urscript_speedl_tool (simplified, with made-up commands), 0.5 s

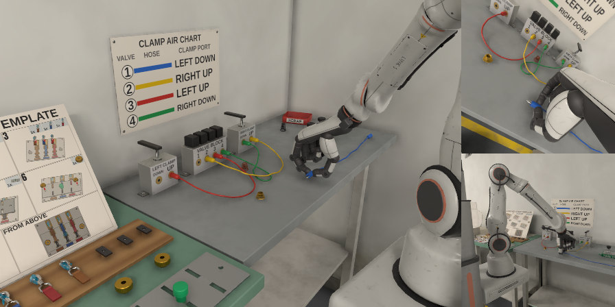R 232 468 982, 0 100 0, -77 0 64, 0, tips 24 54 153, 26 80 155, 9 62 91, -14 58 81, -30 59 74. Base. Camera 479, 0 38 93, 100 0 0

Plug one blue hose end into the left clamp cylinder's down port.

speedl(in_tool([0.103, -0.006, -0.169, 0.19, 0.02, 0.33]), a=5)
rq_move(255)
set_thumb([0.000, 0.000, 0.000])
set_index([0.000, 0.000, 0.000])
set_middle([0.000, 0.005, -0.004])
set_ring([0.001, 0.003, -0.002])
set_little([-0.001, 0.001, -0.003])
set_base([0.000, 0.000, 0.000])
